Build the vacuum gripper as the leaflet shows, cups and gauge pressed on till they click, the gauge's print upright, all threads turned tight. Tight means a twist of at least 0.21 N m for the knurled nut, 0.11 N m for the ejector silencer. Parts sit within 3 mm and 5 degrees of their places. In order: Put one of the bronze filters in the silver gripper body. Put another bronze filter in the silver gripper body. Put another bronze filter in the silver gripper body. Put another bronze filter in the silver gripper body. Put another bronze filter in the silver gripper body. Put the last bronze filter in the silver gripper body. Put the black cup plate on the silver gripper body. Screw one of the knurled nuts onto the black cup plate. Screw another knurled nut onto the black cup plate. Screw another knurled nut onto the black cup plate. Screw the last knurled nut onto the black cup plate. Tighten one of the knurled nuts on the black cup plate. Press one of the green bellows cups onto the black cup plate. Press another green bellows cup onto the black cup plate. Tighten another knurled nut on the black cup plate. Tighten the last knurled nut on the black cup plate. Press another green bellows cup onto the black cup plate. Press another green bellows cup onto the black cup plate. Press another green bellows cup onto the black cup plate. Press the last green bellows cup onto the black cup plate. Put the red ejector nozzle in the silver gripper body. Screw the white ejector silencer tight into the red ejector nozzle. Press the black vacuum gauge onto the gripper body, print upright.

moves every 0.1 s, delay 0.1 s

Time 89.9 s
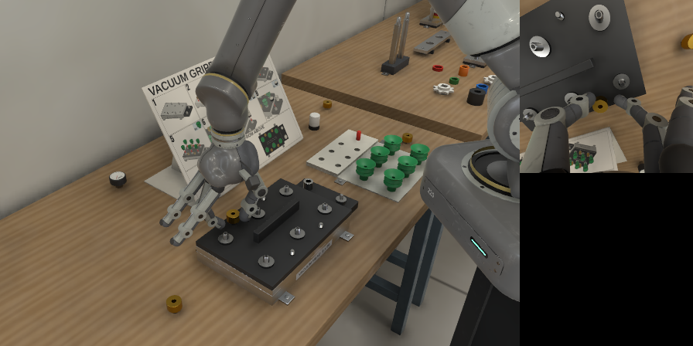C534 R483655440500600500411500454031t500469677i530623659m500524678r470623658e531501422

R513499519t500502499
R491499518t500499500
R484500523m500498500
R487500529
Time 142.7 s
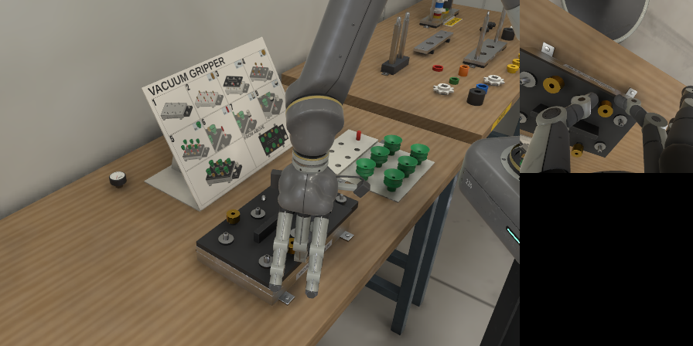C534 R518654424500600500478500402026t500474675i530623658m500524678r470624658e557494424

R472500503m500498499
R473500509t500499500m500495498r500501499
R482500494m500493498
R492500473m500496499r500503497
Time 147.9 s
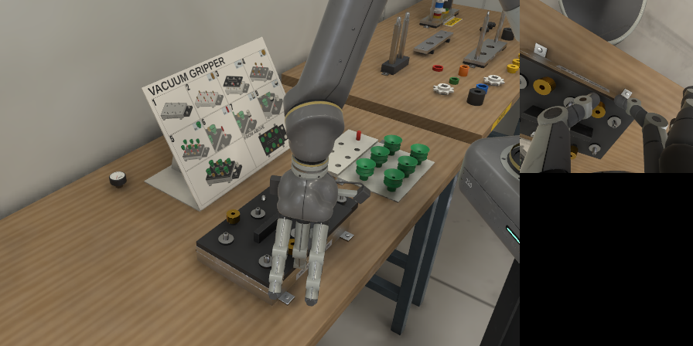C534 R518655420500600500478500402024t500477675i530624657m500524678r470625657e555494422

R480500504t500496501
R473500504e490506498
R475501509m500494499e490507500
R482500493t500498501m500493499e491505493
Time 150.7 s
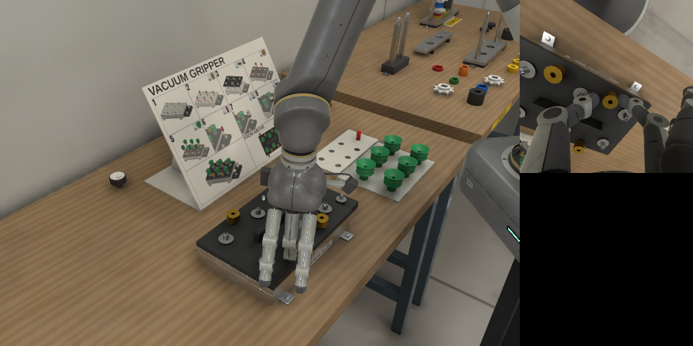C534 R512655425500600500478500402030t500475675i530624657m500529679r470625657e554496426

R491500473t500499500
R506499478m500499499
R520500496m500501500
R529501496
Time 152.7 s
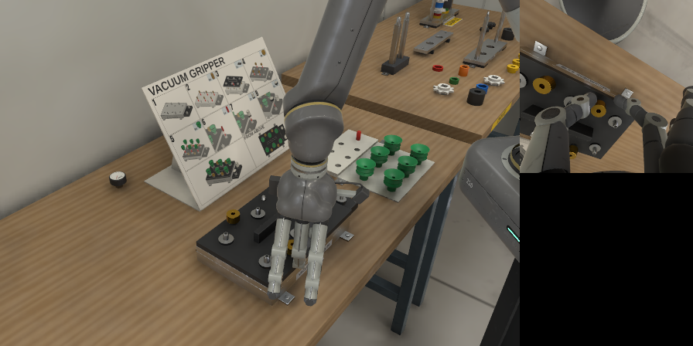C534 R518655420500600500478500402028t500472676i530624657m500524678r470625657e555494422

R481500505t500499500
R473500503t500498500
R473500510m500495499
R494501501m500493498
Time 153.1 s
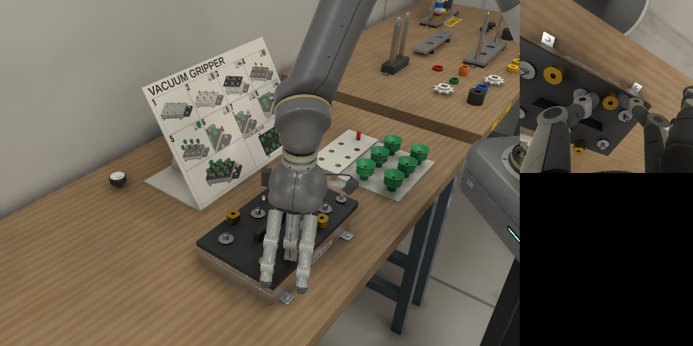C534 R512655425500600500479500402031t500475676i530624657m500529679r470625657e553496426

R511500485m500494499
R512500484m500494499
hold
Rm500501500
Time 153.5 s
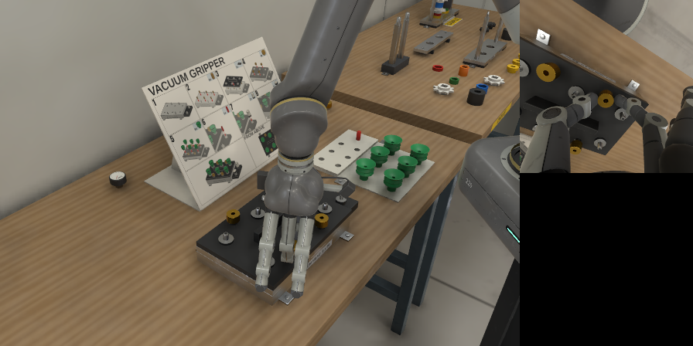C534 R513656422500600500478500402026t500473676i530624657m500523678r470625657e553496424

hold
hold
hold
Rm500495500
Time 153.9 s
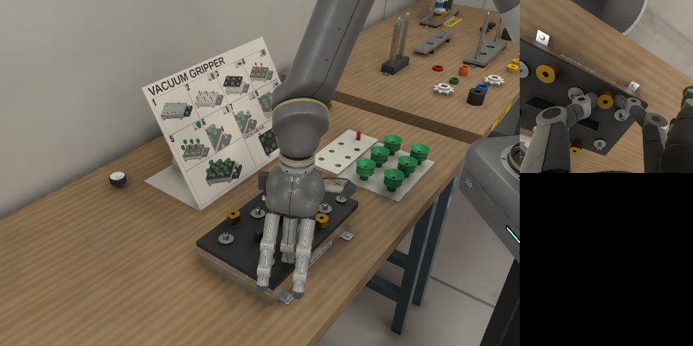C534 R513656422500600500478500402027t500473676i530624657m500523678r470625657e553496424

Rm500495500
hold
Rt500506498i500499501m500491497r500499501
Rt500521492i500494505m500470486r500494505
Rt500533484i500493506m500453471r500493506
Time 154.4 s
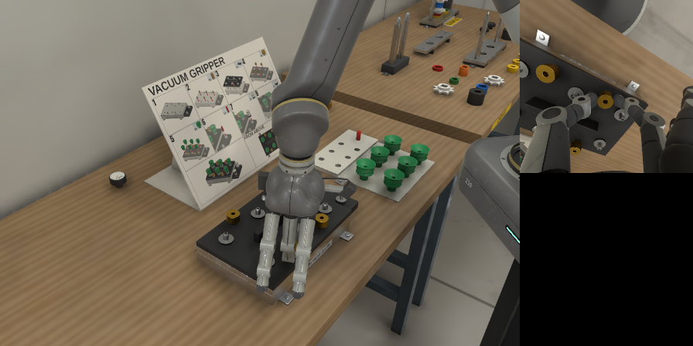C534 R513656422500600500478500402023t500474676i530624657m500520678r470624657e553496424

R500499500500504500500t500537481i500492506m500449465r500492506
R500499500500512500500i500492506m500449465r500492506
R500499500500517500500i500492506r500492506
R500499500501518500500i500492505r500492505
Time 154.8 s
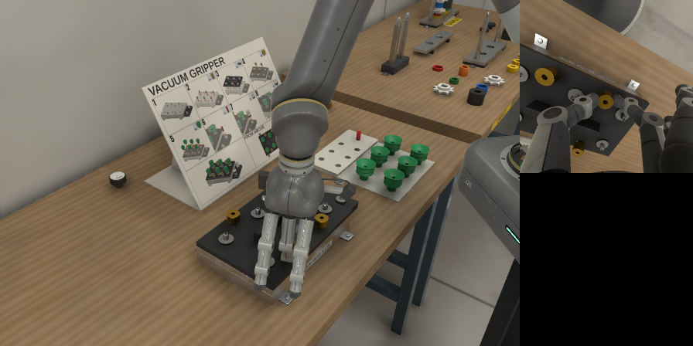C534 R513656422500600500470500405019t500476675i530616664m500518677r470616664e553496424

R500500500500500500500i500492505r500492505
Ri500492505r500492505
Ri500492505r500492505
Ri500492505r500492505
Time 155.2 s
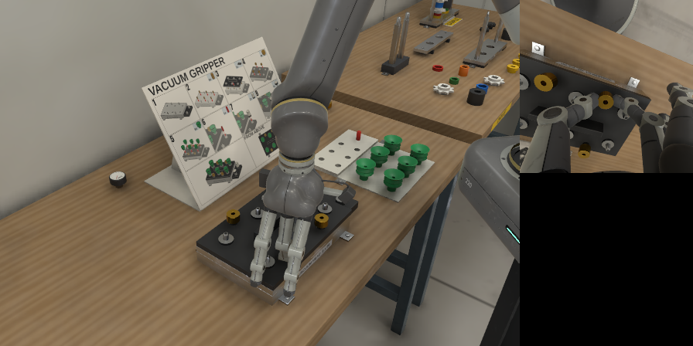C534 R513656423500600499464499407018t500477675i530606670m500518677r470606670e552496424

Ri500493504r500493504
hold
R500499500500507500500
R500497500501517500500
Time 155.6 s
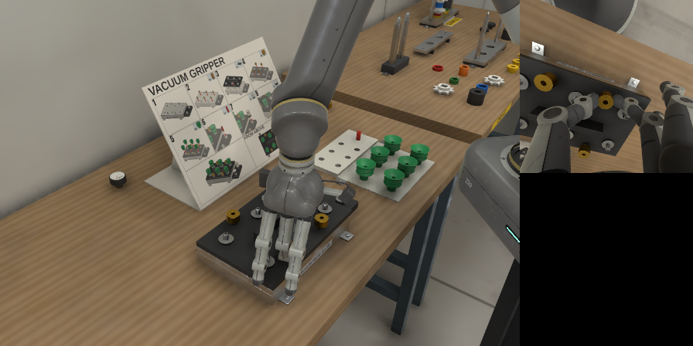C534 R513656422500600499464499407018t500477675i530598675m500518677r470598675e552496424

R501497499501517500500
hold
hold
R500500500500500500500
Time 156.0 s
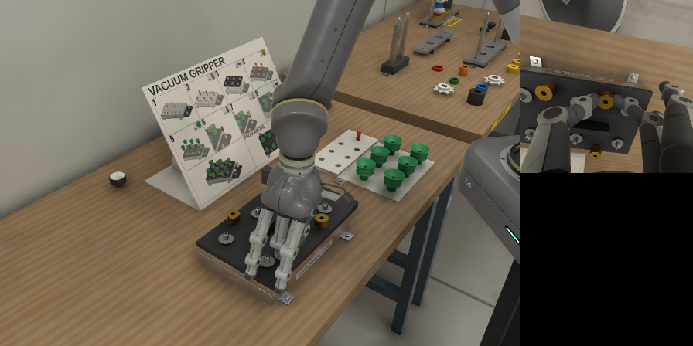C534 R513656423500600500448500415019t500476675i530597676m500519677r470597676e552496421

hold
hold
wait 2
R501498500t500521492m500468485
R501497499t500502499m500496499
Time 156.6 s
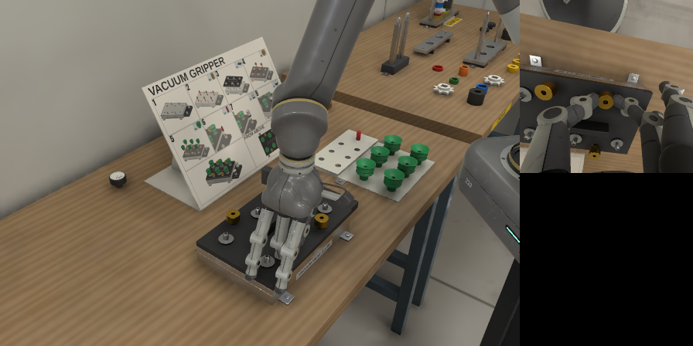C534 R513656423500600500449500414019t500476675i530597676m500519677r470597676e552496422

Rt500499500m500501500
Rt500498500m500502500
Rt500497499m500503499
R500498500t500493500i500506497m500509500r500506497
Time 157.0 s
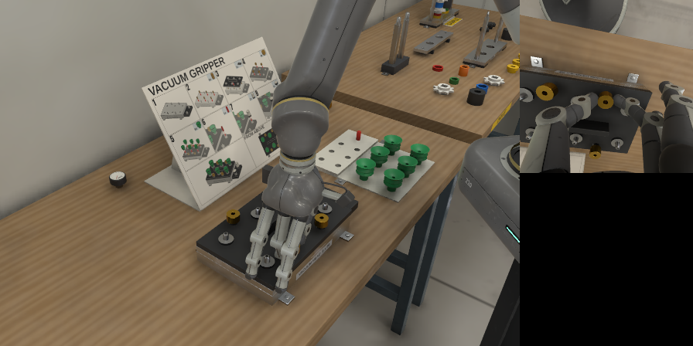C534 R513655422500600500448500415025t500473675i530597676m500522678r470597676e553496421

R500492500500501500500t500490500i500516491m500510500r500516491
R500485500t500493501i500516490r500521487
R500479500500501500500t500498501i500513491r500517488
R500477500i500506495r500511491
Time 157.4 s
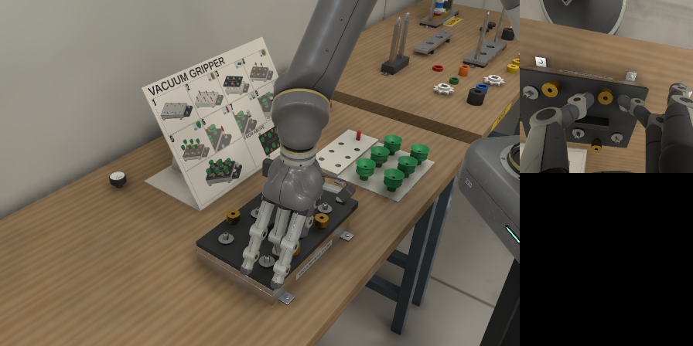C534 R513651422500600500447500415042t500465675i530612668m500531678r470614666e556493421

R500481500i500507494r500508493
R500486500i500508493r500508493
R500492500i500507495r500505496
Ri500507494r500505496
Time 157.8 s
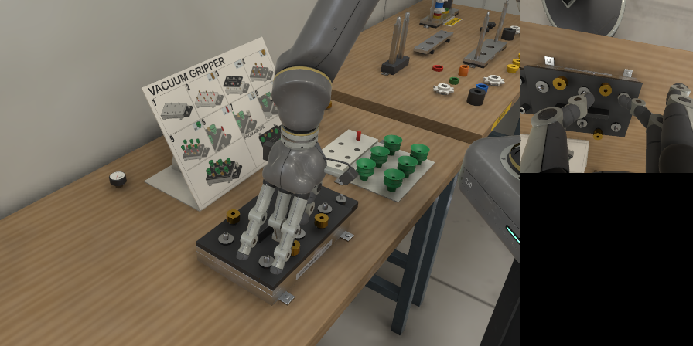C534 R513643422500600500447500415042t500466676i530612667m500532678r470622660e563489420

Rr500502498
Ri500511491
Ri500512490r500502498
B501500496
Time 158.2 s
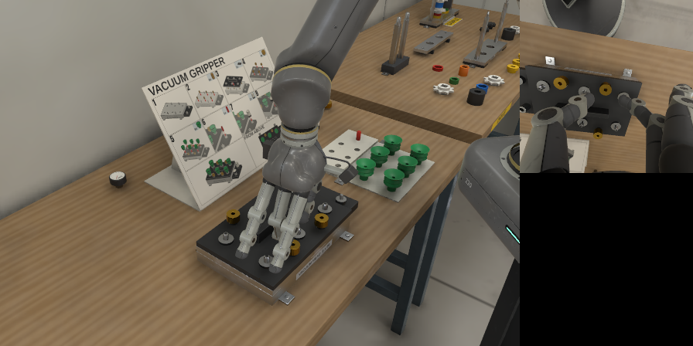C534 R513643422500600500447500415042t500467676i530618663m500532678r470622659e564489420

Ri500505496 B502500490
B504500482
B505500475
R500500501 B506500469
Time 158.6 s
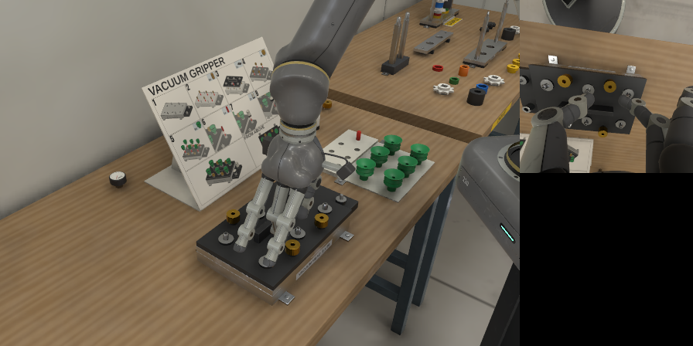C534 R513643427500600500443500418042t500467676i530624658m500532678r470623659e563489421

B508500462
Ri500502498 B509500455
B510500450
B512499444
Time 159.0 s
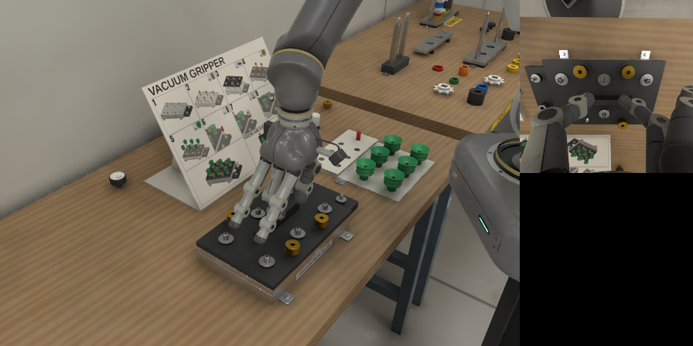C534 R512643440500600500433500425042t500467676i530623659m500532678r470623659e562489428

R500500501 B513499439
B514499435
B514499431
B515499427
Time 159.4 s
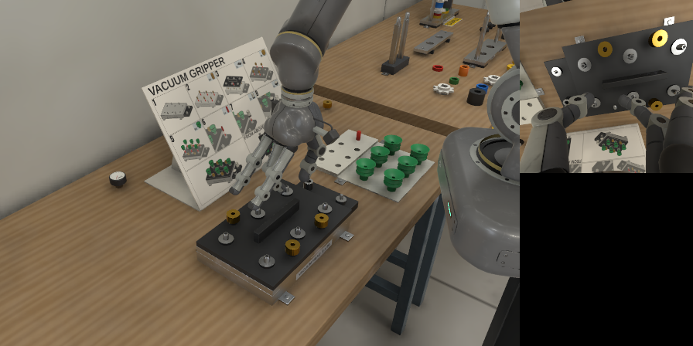C534 R515643461500600500420500440042t500467676i530623659m500532678r470623659e561489438

B515499424
B516499421
B517499420
B517499419
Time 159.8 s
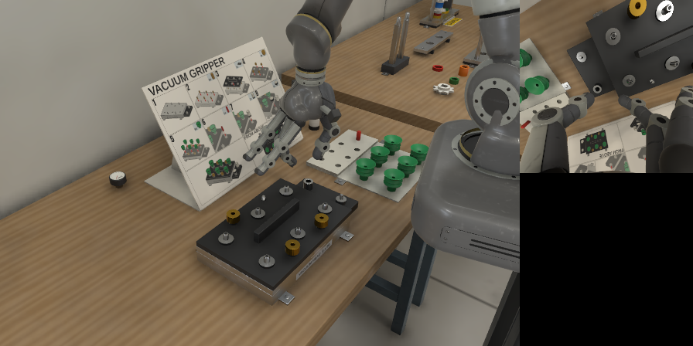C534 R524643484500600500408500460042t500467676i530623659m500532678r470623659e563489452

B517498418
B516498418
B516498420
B516498422
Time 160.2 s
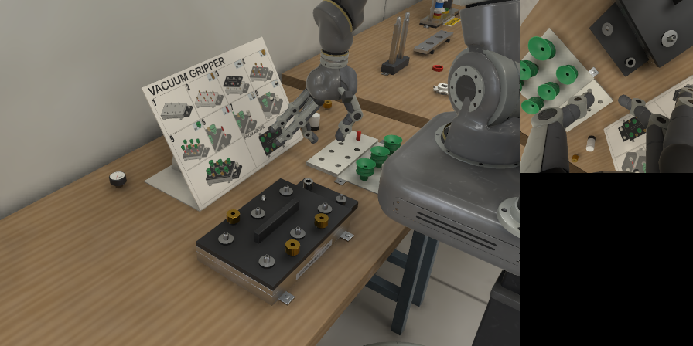C534 R539643507500600500401500485042t500467676i530623659m500532678r470623659e569489465

B516498424
B515498427
B514499431
B513499434
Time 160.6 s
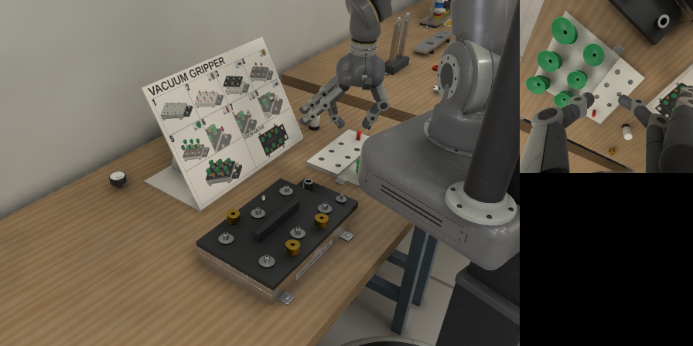C534 R558643523500600500400500509042t500467676i530623659m500532678r470623659e577489476

B513499437
B512499442
B511499448
B509499454
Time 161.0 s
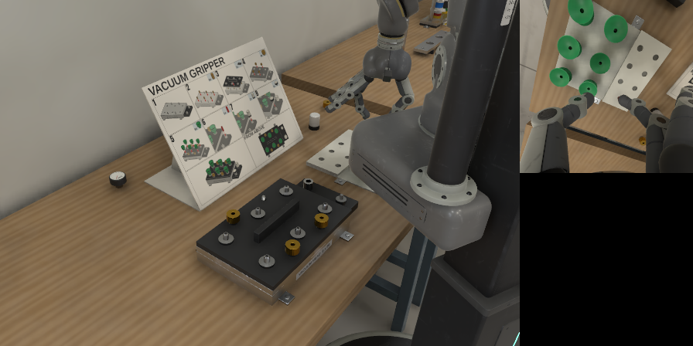C534 R575643533500600500404500527042t500467676i530623659m500532678r470623659e586489483

B508499460
B506499466
R499500500 B505499473
B504499480
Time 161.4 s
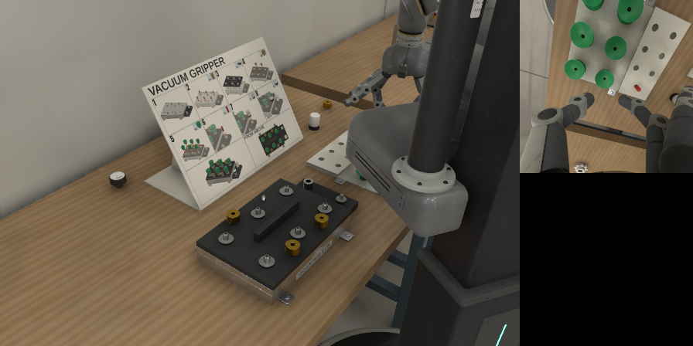C534 R587643537500600500408500538042t500467676i530623659m500532678r470623659e592489486

B502499487
hold
hold
hold
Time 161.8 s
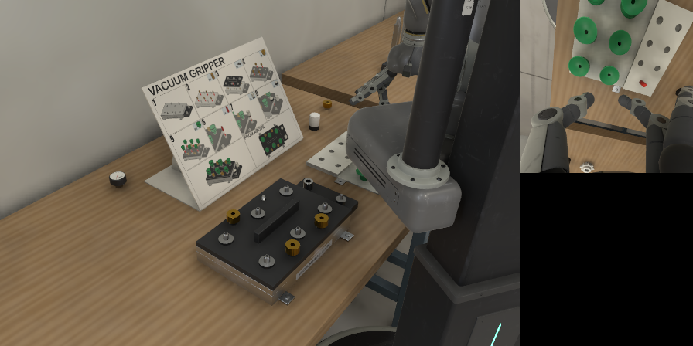C534 R590643538500600500409500541042t500467676i530623659m500532678r470623659e594489487

R499500500
hold
hold
hold
R494496508500504500500t500497500m500503500 B500500500
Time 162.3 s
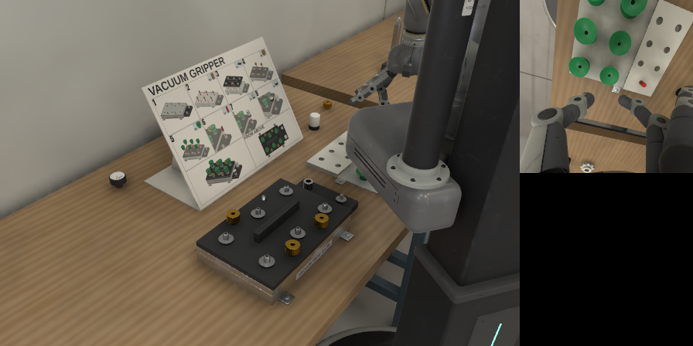C534 R589643538500600500409500541042t500467676i530623659m500532678r470623659e594489487

R488492518500508500500
R480492530500512500500t500497500
R474496539500516500500
R470498546500518500500
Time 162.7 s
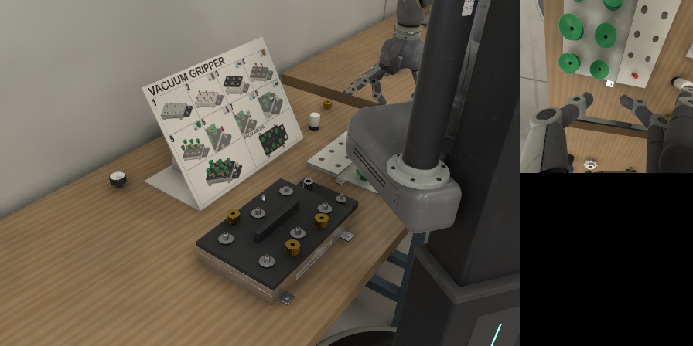C534 R584640545500600500414500551046t500464676i530623659m500534678r470623659e591490490

R468500549500520500500
R467501549500521500500
R467503549501520500500
R468506549501520500500
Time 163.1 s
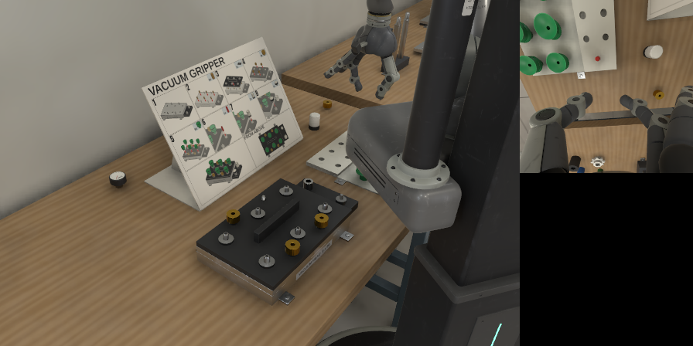C534 R571640566500600499434501575047t500464676i530623659m500534678r470623659e582498502

R468510548501520500500
R469516547501519500500
R471522544501517500500
R477527535501514501500
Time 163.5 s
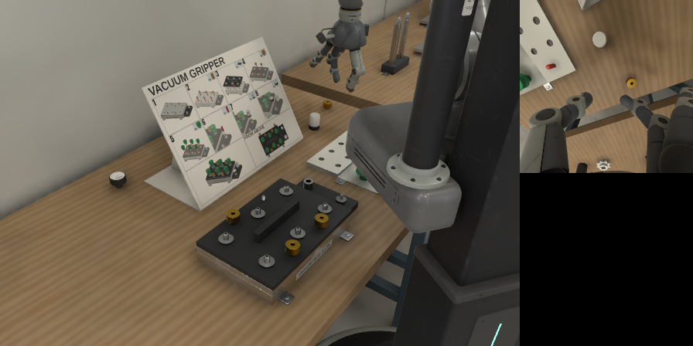C534 R556645588501600499460501592047t500464676i530623659m500535678r470623659e572512515

R483528525501511501500
R490525517502507500500
R494519510502503500500
R498510504
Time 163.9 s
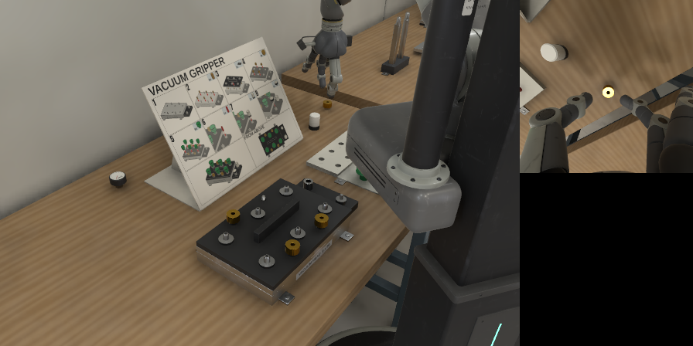C534 R548656600501600499477501597047t500464676i530623659m500535678r470623659e565527524

R501503501
hold
hold
R502499500500505500500
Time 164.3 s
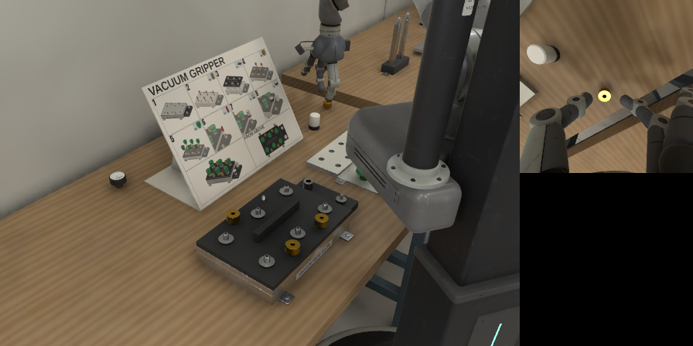C534 R548659601500600500477500597047t500464676i530623659m500535678r470623659e564529525

R503499500500510500500
R504500500500513501500
R505500500500514501500
R505500500500512500500
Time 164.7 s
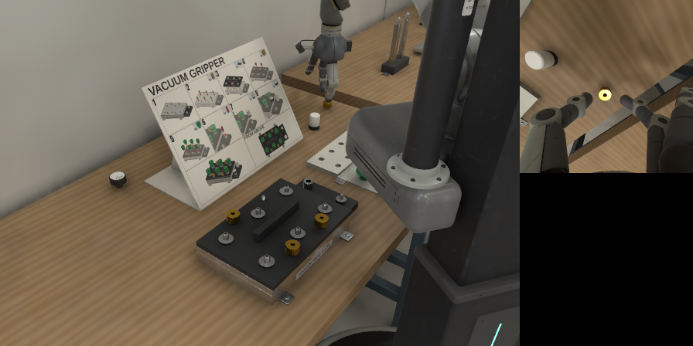C534 R549659602500600500490500600047t500464676i530623659m500535678r470623659e564529525

R503500499500509500500
hold
R501500500500501500500
hold
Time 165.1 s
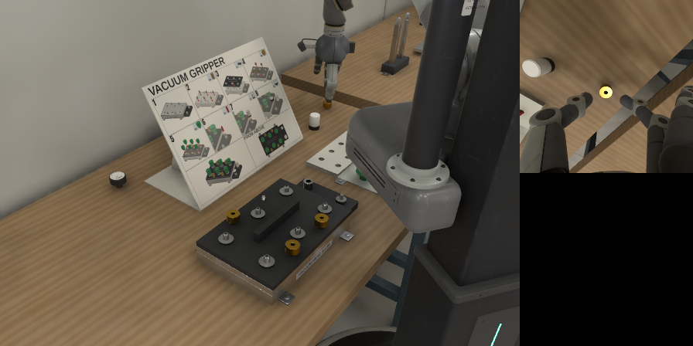C534 R550659601499600500504500600047t500464676i530623659m500535678r470623659e564528525

hold
R500508500t500504500i500502498m500496500r500502498
R500516500t500505500m500495500
R500518500t500505500
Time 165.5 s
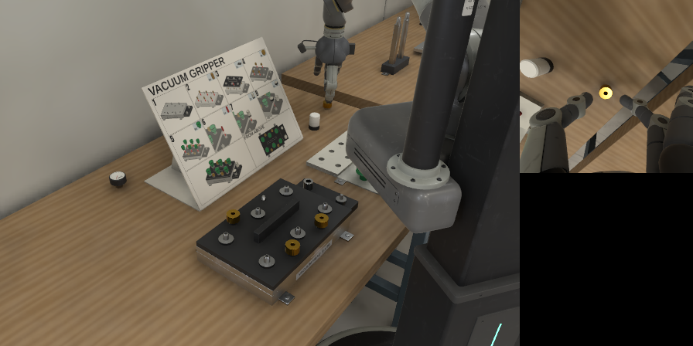C534 R550661601500600500504500600045t500465676i530622659m500533678r470623659e564529525

R500515500t500505500m500495500
R500512500t500505500m500495500
R500510500t500505500
Rt500505500m500495500
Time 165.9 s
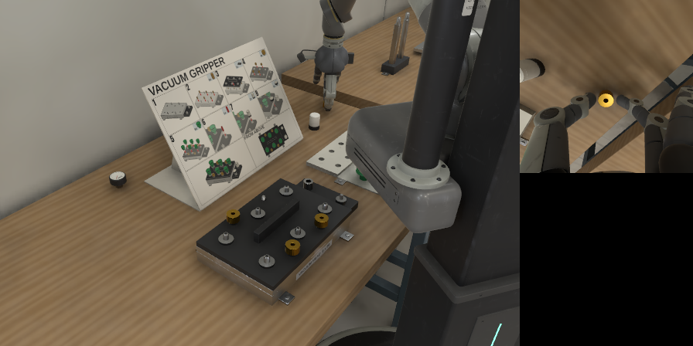C534 R550668601500600500504500600033t500471676i530622660m500527678r470622659e563534527

Rt500505500m500495500
R501500500t500505500
R500500500500500499500t500502500m500495500
R500500500t500503499m500495499r500502498
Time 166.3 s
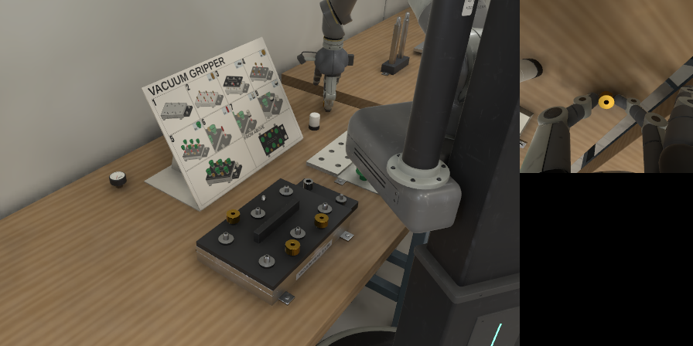C534 R550669601500600500504500600025t500475676i530622660m500523678r470622659e563535528

Rt500508497i500499500m500487495r500499501
R501499500t500514495i500495504m500480492r500495504
R500489500i500492506m500479491r500492506
R500475498t500515495i500494505m500479492r500491507
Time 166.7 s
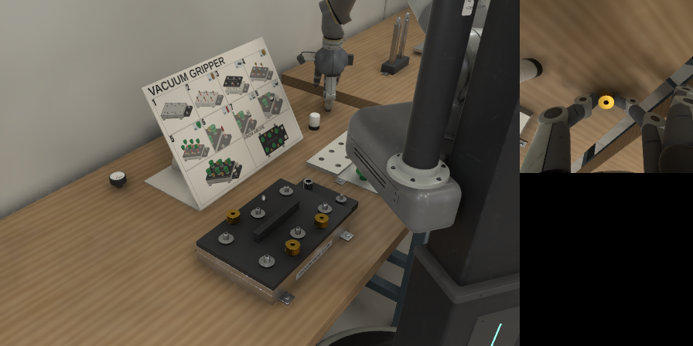C534 R550668601500600500504500600022t500476676i530616665m500521678r470619662e563535528

R499462492i500496503r500492506
R499457483500501500500i500498501r500492505
R497459469r500495503
R494466456499502500500r500496502
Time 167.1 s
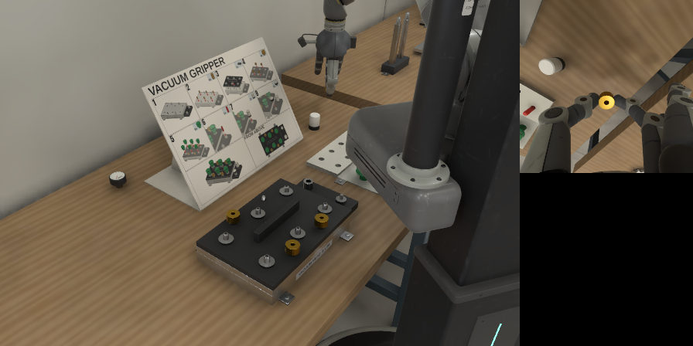C534 R550652596500600501505499600022t500477676i530609670m500522678r470608670e563523521

R492476447499502500500i500496503r500494503
R491485443499502500500i500494503r500494504
R489493441499502500500i500496503r500493503
R487497441499502500500i500501499r500495502
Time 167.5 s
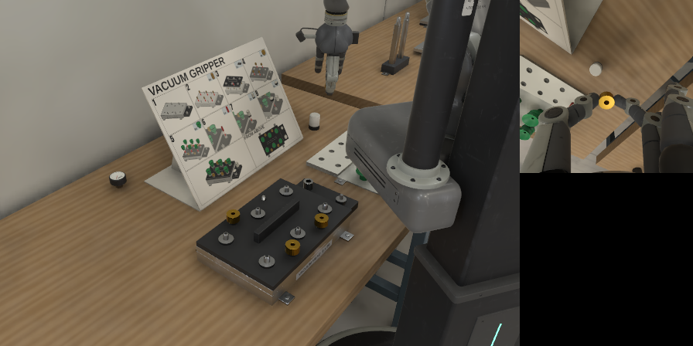C534 R546642573500600501508499600022t500477676i530604673m500522678r470602673e562505506

R486499441499502500500r500498501
R485500441499502500500r500496502
R484500442499502500500
R482500443499502500500r500497501
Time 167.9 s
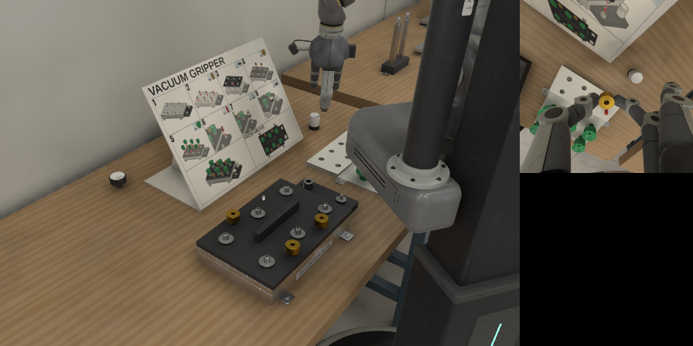C534 R540642546500600501511499599022t500477676i530603673m500522678r470597675e560494492

R480500444499502500500
R479500444499502500500
R478499445499502500500
R476499445499502500500
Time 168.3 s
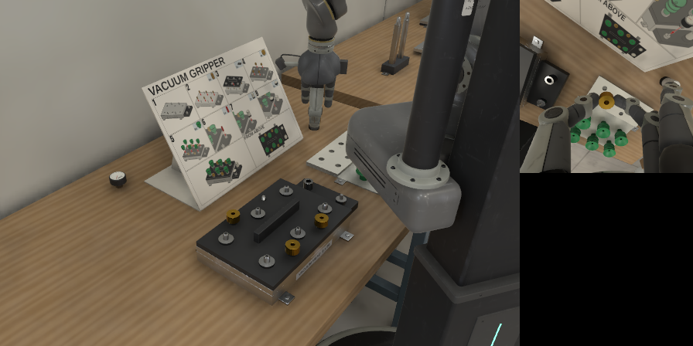C534 R531642521500600501514499599022t500477676i530603673m500522678r470595676e557489478

R475500446
R474500446499502500500
R472500447
R471501448499502500500
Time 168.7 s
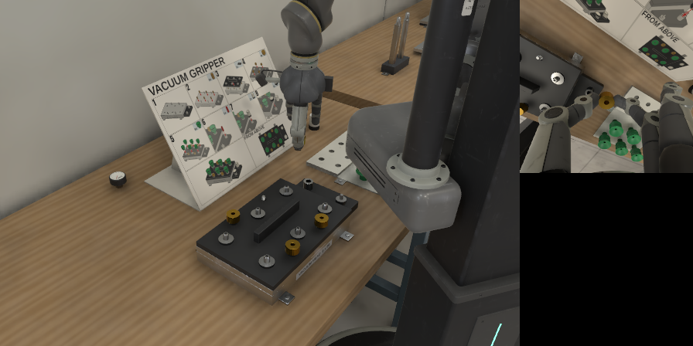C534 R519642497500600501517499599022t500477676i530603673m500522678r470595676e553486466

R470503449499502500500
R470506451499502500500
R473511458
R478515467500501501500
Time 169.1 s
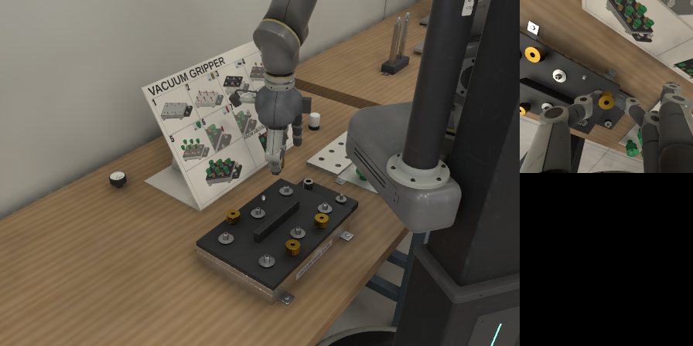C534 R506644475501600500520500598021t500477676i530603673m500522678r470595676e546486456

R484516478
R490514486499501501500
R496508494
R499502499
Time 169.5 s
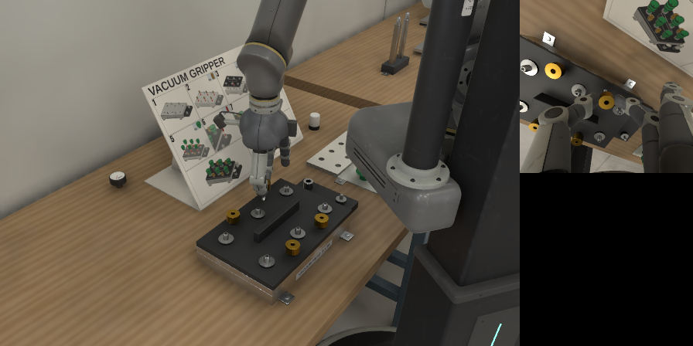C534 R500651466500600500521500598022t500477676i530603673m500522678r470595676e536490452

hold
hold
hold
R501501500
R501503499501500500500
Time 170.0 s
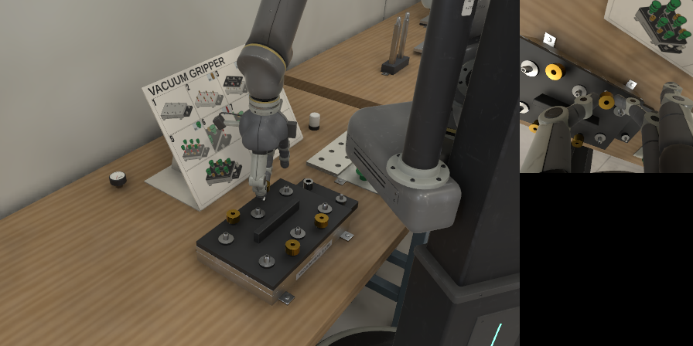C534 R499651466500600500521500598022t500477676i530603673m500522678r470595676e536491453

R500505499
R500505499
R500504500
R500504500
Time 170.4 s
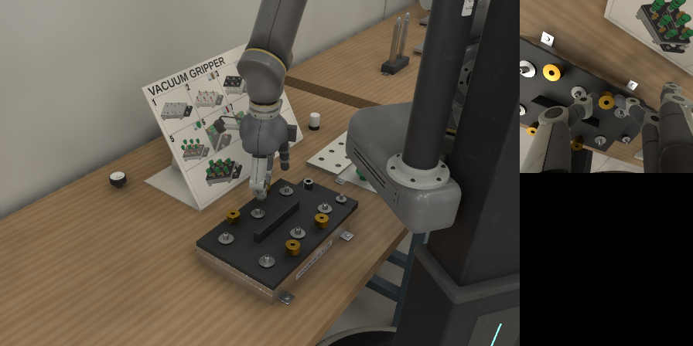C534 R499653465500600501521499598022t500477676i530603673m500522678r470595676e534492452

R500504500
R500504500
hold
R500499500
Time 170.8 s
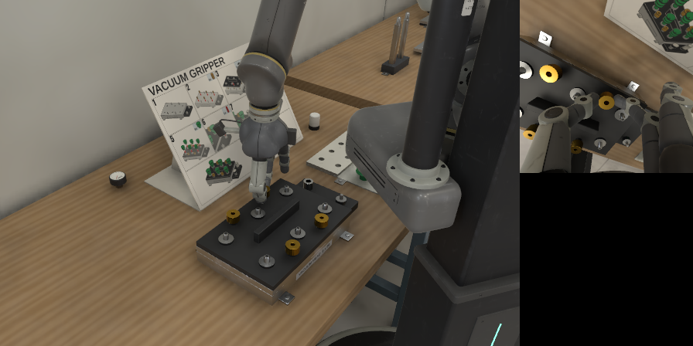C534 R499655465500600501521499598021t500477676i530603673m500521677r470595676e533493453

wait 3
R500500500
hold
Rt500508497i500503498m500487495r500499500
R501500500500499500500t500501500i500501500m500498500r500499500
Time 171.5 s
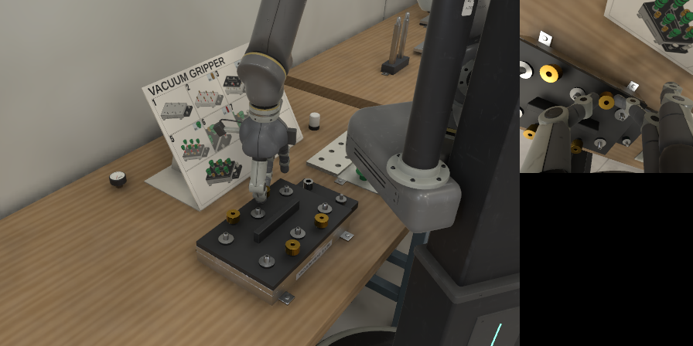C534 R499654465500600501521499598022t500476676i530603673m500521678r470595676e533493452

Rt500499500m500501500r500501500
R500500500500499499500t500499500m500501500r500501500
hold
R501499501499501500500
